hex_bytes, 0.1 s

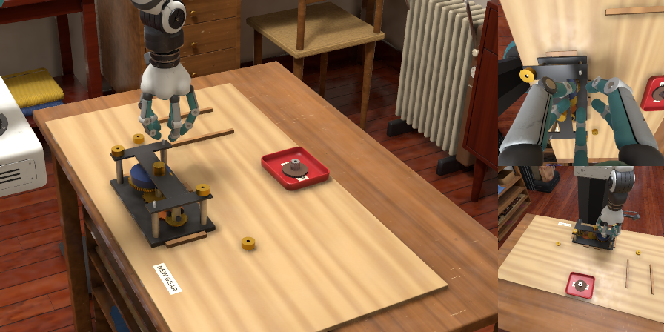R -157 843 1498, 0 100 -1, 87 0 -49, 38, tips 0 -27 147, 26 -9 147, 16 22 146, -16 22 146, -25 -9 146. Base. Camera 1748, 1 53 85, 100 -1 0

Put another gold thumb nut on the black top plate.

8DB73683B7FE7FF59BC2C800800800800800800800800800800800800800800800800800800
